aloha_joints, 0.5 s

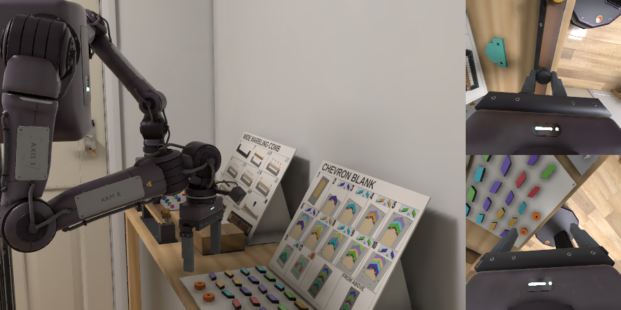R joints -10 5 -23 117 2 -105 56, 361 -104 112, 0 0 -100, -57 -82 0, 110. L joints -13 106 -34 110 -40 -1 -150, 289 484 106, 1 1 -100, -97 -23 -1, 30. Torso joints 844. Base. Camera 229 -1284 531, 16 97 -17, 99 -17 -1
[-0.228, 1.844, -0.598, 1.926, -0.699, -0.012, -2.610, 0.27, -0.183, 0.090, -0.398, 2.038, 0.038, -1.834, 0.972, 1.00, 0.844, 0.000, 0.000, 0.000]

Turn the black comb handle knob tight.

[-0.223, 1.861, -0.606, 1.937, -0.693, -0.002, -2.618, 0.41, -0.183, 0.090, -0.398, 2.038, 0.038, -1.834, 0.972, 1.00, 0.844, 0.000, 0.000, 0.000]
